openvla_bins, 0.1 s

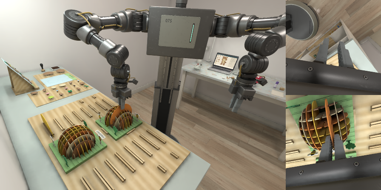R -117 63 806, -4 87 50, 73 37 -58, 7. L 421 59 682, -5 86 50, -12 49 -86, 22. Base. Camera 613, 5 -86 -50

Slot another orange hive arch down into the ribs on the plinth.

129 120 123 128 128 128 20 128 128 128 128 128 128 50 128 128 128
